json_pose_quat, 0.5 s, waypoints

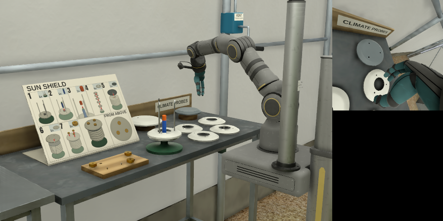R 567 -166 993, -19 13 -97, 46 -86 -20, 45, tips 13 10 104, 20 68 105, 6 68 105. Base. Camera -687 1350 1355, 68 -70 -22, -72 -70 0
{"arm": {"position": [0.567, -0.166, 0.993], "rotation": [0.085, -0.962, -0.247, 0.077], "gripper": 0.045, "thumb": [0.013, 0.010, 0.104], "index": [0.020, 0.068, 0.105], "middle": [0.006, 0.068, 0.105]}, "base": [0.000, 0.000, 0.000]}

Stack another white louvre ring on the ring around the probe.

{"arm": {"position": [0.575, -0.273, 0.902], "rotation": [0.069, -0.950, -0.297, 0.072], "middle": [0.006, 0.067, 0.105]}}
